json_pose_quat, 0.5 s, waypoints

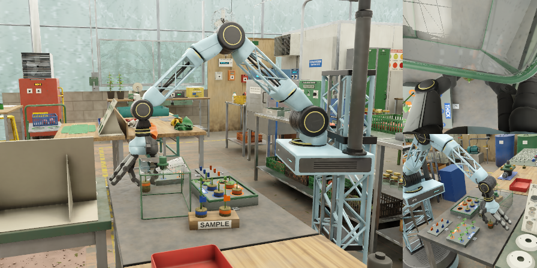R 758 186 47, -3 8 -100, 96 29 -1, 32, tips 0 -30 176, 30 122 160, 0 25 178, -30 124 157. Base. Camera 549 1517 451, -1 -99 -16, -100 1 -1
{"arm": {"position": [0.758, 0.186, 0.047], "rotation": [0.036, -0.595, -0.803, -0.024], "gripper": 0.032, "thumb": [0.000, -0.030, 0.176], "index": [0.030, 0.122, 0.160], "middle": [0.000, 0.025, 0.178], "ring": [-0.030, 0.124, 0.157]}, "base": [0.000, 0.000, 0.000]}

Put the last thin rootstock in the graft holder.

{"arm": {"position": [0.756, 0.185, 0.056], "rotation": [0.036, -0.597, -0.801, -0.024], "gripper": 0.015, "thumb": [0.000, -0.022, 0.174], "index": [0.030, 0.110, 0.169], "middle": [0.000, 0.012, 0.175], "ring": [-0.030, 0.110, 0.169]}}
